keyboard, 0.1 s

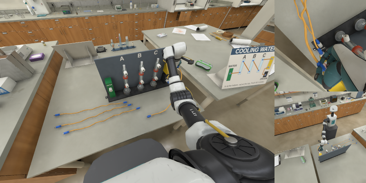R 334 444 642, 62 47 63, -46 87 -19, 3, tips 18 34 106, 18 58 108, 6 45 62, -10 43 55, -22 42 50. Base. Head -19 49. Camera 708, 0 77 64, 100 0 0

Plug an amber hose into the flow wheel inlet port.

> s1 k1 x3
